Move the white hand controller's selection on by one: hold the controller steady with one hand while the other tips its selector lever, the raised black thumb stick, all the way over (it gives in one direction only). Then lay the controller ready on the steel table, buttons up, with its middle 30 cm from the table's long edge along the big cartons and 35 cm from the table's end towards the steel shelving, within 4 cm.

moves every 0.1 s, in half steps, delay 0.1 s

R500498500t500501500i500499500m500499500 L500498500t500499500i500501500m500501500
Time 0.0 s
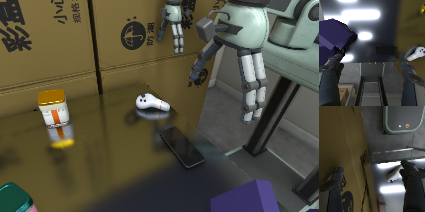C536 R515567448500600500550500413126t500425646i512574647m488574647e540509447 L532546326500600500450500587126t500575645i512426647m488426647e555490333

R499500496500502500500t500512500i500488500m500488500 L499502504500502502500t500488500i500512500m500512500
R495502489498506500500 L498508514501504504500i500512500m500512500
R491504477496512497500t500510499i500490499m500490499 L498520530501508508500t500490500i500511500m500511500
R483508465492520497500t500507499i500490499m500490499 L495532550502512512500t500493500i500511500m500511500
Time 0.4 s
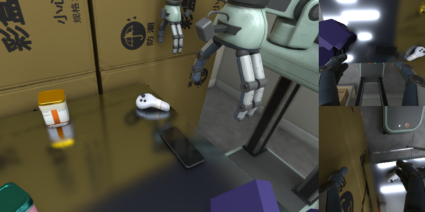C536 R514567448500600500548499413109t500436646i512562647m488562647e539509447 L531546327499600500451499587110t500564646i512437647m488437647e555491334

R475510450491528495500t500506500i500489500m500489500 L492546570502518516500t500494500i500511500m500511500
R468512439487534494500t500506500i500489500m500489500 L490556587503524523500t500494500i500511500m500511500
R464512428485540492500t500506500i500495500m500495500 L488564601502526527500t500494500i500511500m500511500
R460510424485544490500t500507500i500496500m500496500 L489566610500528528500t500493500i500511500m500511500
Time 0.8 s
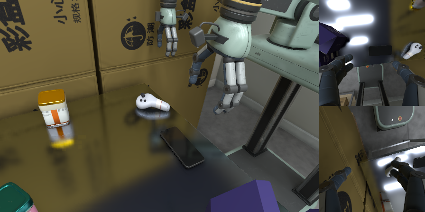C536 R510569440503600494534493406089t500444646i512550647m488550647e535510443 L530554339489599502461494592089t500557646i512450647m488450647e559497341

R459510420485544490500t500500501i500496500m500496500 L488568615500530528500t500492500i500504500m500504500
R457510419486544488500t500511501i500487500m500487500 L490568618498530530500t500491500i500504500m500504500
R459510418484544488500t500503500i500499500m500499500 L489570620498530530500t500491500
R457510419484546486500t500508499i500497500m500497500 L490570618498528532500t500499500i500505500m500505500
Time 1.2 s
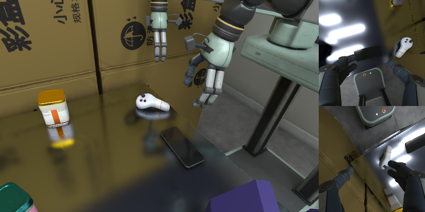C536 R504571426506599485509484402074t500451647i512542647m488542647e526512438 L527565358474596504478490597072t500547646i512457647m488457647e567508355

R459512420486546486500t500498499i500506500m500506500 L488570617496528532500t500489499i500513499m500513499
R459516420486546484500 L486574615496528532500t500500499i500501500m500501500
R461524420486544482500t500497500 L485576611494528531500t500487498i500506499m500506499
R464530422486542482500 L485580605492528531500t500502500i500494500m500494500
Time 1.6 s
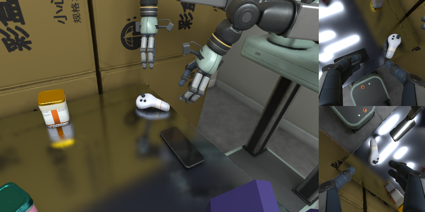C536 R497573413509596475483477404078t500451646i512547647m488547647e517515432 L524577377459591507495490599059t500541645i512464647m488464647e574520370

R467534429488540482500 L485578595492526529500
R472536438490536483500 L484576585492522527500
R479534449492532485500 L484570570493518523500i500497500m500497500
R485532460492526487500 L486560555493516519500
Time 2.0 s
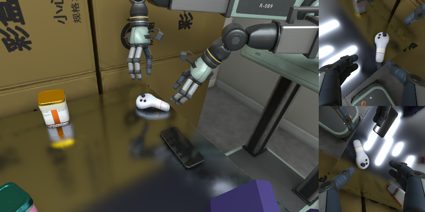C536 R492579402513593467460474412080t500451646i512548647m488548647e509521426 L521590392446584509510496599064t500542646i512460647m488460647e579533381

R490526470495520491500 L491546539496512516500
R493518481497512494500 L493530523497508510500
R497510490 L496516514499504506500
hold
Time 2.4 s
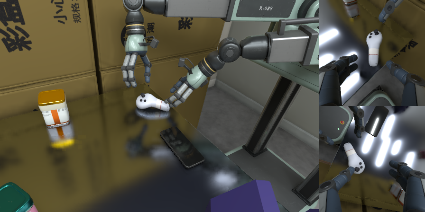C536 R490583397514592463449474418080t500451646i512548647m488548647e506526423 L519597399440579510517500599065t500542646i512459647m488459647e580543387

R500500498498502500500
R500498498
hold
hold
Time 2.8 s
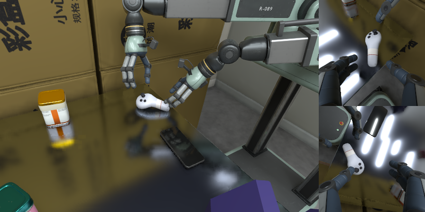C536 R490584397514591462448474419080t500451646i512548647m488548647e506527423 L519598399439579511517500598065t500542646i512459647m488459647e580544387

hold
hold
R502496498
L500496498
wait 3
R501504496 L494506501t500495500i500505500m500505500
R501512494 L485516504
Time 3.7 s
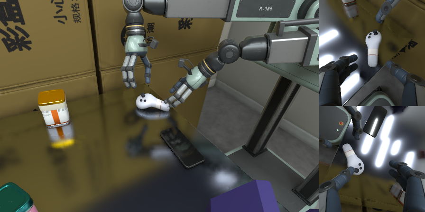C536 R490583397514591462448474419080t500451646i512548647m488548647e506526423 L519598399439579511517500598065t500542646i512459647m488459647e580544387

R501522490 L475528507498500500500t500495500i500505500m500505500
R500530488 L469536508t500499500i500501500m500501500
R500534486 L469540508t500492498i500506499m500506499
R502534486 L469538506t500495500i500505500m500505500
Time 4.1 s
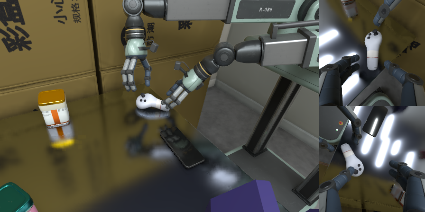C536 R490586395514591462448474419080t500451646i512548647m488548647e506529422 L516602400439579510517500599056t500537646i512464647m488464647e576547388

R502528488 L473532504t500495500i500505500m500505500
R501520490 L479526503t500496501i500504501m500504501
R501512494 L488518500t500496500i500505500m500505500
Lt500495500i500505500m500505500
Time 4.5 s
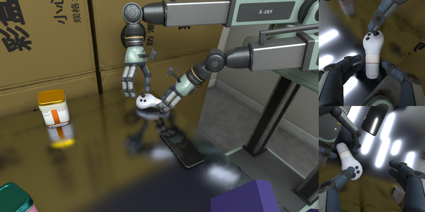C536 R490592393514591462448474419080t500451646i512548647m488548647e506533421 L511607401439579510517501598044t500531645i512469647m488469647e572552390

Lt500495500i500505500m500505500
L500498500t500495500i500505500m500505500
Lt500495500i500505500m500505500
Lt500501500i500501500m500505500
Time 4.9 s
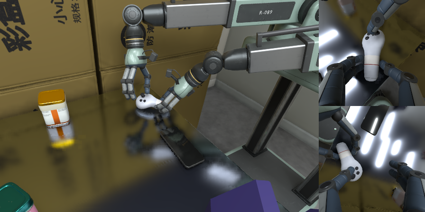C536 R490592393514591462448474419080t500451646i512548647m488548647e506534421 L510609401439579510517501598033t500525645i512475647m488475647e571553390

Lt500494499i500505499m500504499
Lt500482494i500514496m500512496
Lt500471487i500521492m500520492
Lt500469485i500524491m500522491
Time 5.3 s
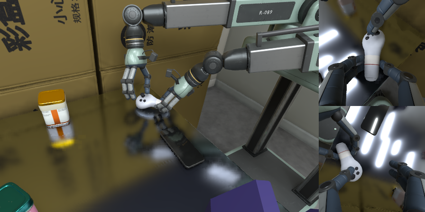C536 R490592393514591462448474419080t500451646i512548647m488548647e506534421 L510609401439579510517501599030t500524646i512476647m488478647e571553390

R502502502498500500500 Li500525491m500524491
R501512506498502498500
R501520510496502497500
R498522512496504497500
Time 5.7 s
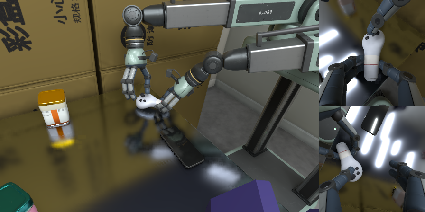C536 R490593393514591461448473419080t500451646i512548647m488548647e506535421 L510609401439579510517501598028t500522645i512476647m488478646e571553390

R495520509
R491514507
R487510504 L502498498
R485506504 L504500499
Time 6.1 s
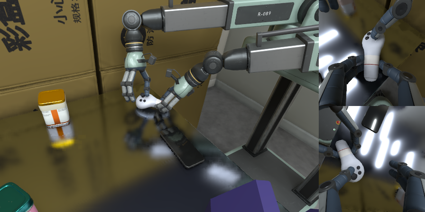C536 R489597395515590459446473420079t500451646i512548647m488548647e505538423 L510609401439579510517501598028t500522645i512477647m488478646e571553390

R483506504 L506500497
R481506505 L508500497
R479506505 L510502497
R477508505 L513504496
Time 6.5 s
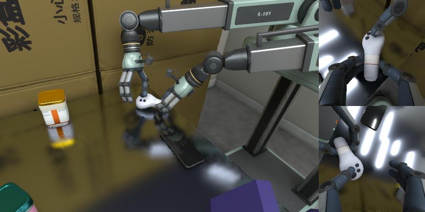C536 R487597396515590459445473421079t500452646i512548647m488548647e503539424 L511609401439579510517501598028t500522645i512477647m488478646e571553390

R479508507t500499500
R481508507
hold
Rt500501500
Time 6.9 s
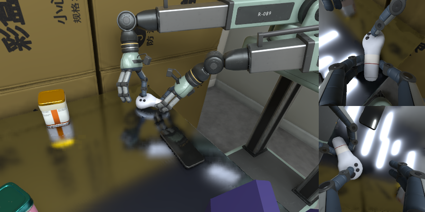C536 R486597395516590459443475422081t500449645i512548647m488548647e501539424 L511608401438578510517501598028t500523645i512477647m488478646e571553390

Rt500502500
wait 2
R495504505t500503501 L511504495
R506498503 L506504497
R514490500 L502502498
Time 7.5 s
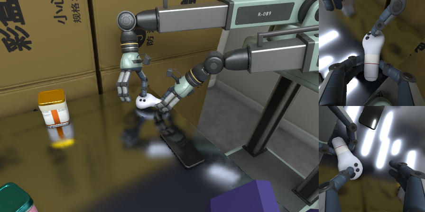C536 R486597396516590459443475422081t500450645i512548647m488548647e501539424 L511608401438578510517501598028t500523645i512477647m488478646e571553390

R520478499t500502500 L500498498
R521454507 L497490494
R524434515 L492484487
R540434530t500499500 L482474473
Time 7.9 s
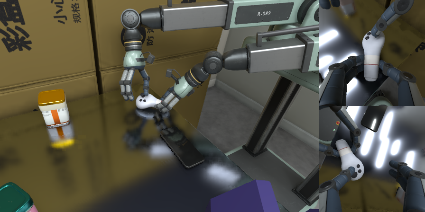C536 R489595396515590459445473421078t500452646i512548647m488548647e505536424 L510609401439579510517501598028t500522645i512477647m488478646e571553390

R557448538 L472468458
R560466537 L460466440500496500500
R550480529 L452466427500492500500
R532490517 L445472416500488500500
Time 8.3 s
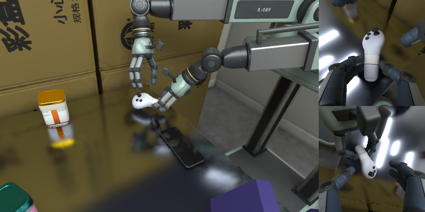C536 R496586401514590459446472421079t500452646i512548647m488548647e513529429 L506604395440579510517501599028t500522645i512477647m488478646e567549385

L440476409502484500500
L439482405502482500500
L437486404502480502500
L437492402500480502500
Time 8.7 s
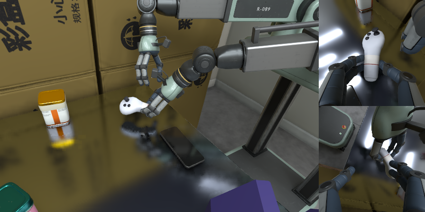C536 R500585403514590459446473420079t500451646i512548647m488548647e516528431 L497600381439579506509500600028t500522645i512477647m488478646e559546376

L437494402500480502500
L437498404500480502500
L437502404502480502500
L437506404502480502500
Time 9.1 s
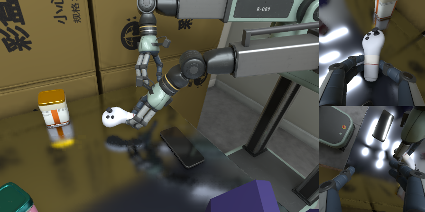C536 R500585404515590459446473420079t500451646i512548647m488548647e516528431 L486600366438579499498500600028t500522645i512477647m488478646e549546366

L438510407502482502500
L443512413500484502500
L450514424500488502500
L458514436500490502500
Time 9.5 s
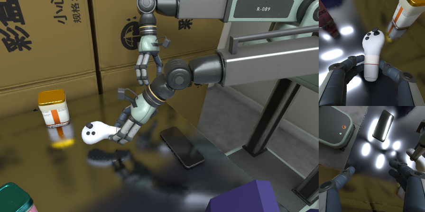C536 R500585403515590459446473420079t500451646i512548647m488548647e516528431 L476601350438578494488499599028t500522645i512477647m488478646e539548356

L467514449
L479510465500496502500
L487506478
hold
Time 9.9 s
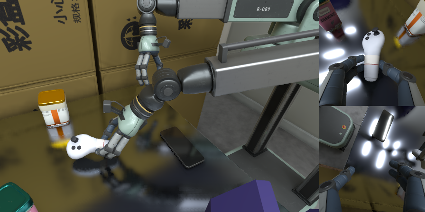C536 R500585403515590459446473420079t500451646i512548647m488548647e516528431 L470604341438578491484498599028t500522645i512477647m488478646e532551350

hold
L500500498
hold
hold
hold
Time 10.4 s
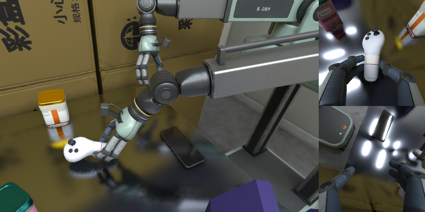C536 R500585403515590459446473420079t500451646i512548647m488548647e516528431 L469605340438578491483499599028t500522645i512477647m488478646e532552349

L502506498499500504500
L502516498501500506500
L502522498501500508500
L500524498501500508500t500477491i500519494m500518494
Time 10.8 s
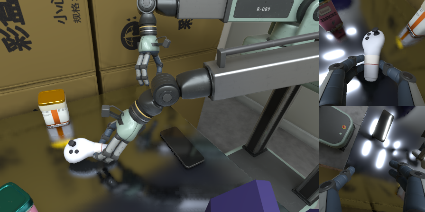C536 R500585403515590459446473420079t500451646i512548647m488548647e516528431 L469606340436576491483498599028t500522645i512477647m488478646e532553349

Lt500492497i500507498m500506498
Lt500501500i500499500m500499500
L502502500t500503500i500497500m500497500
L502500500t500504500i500495500m500495500
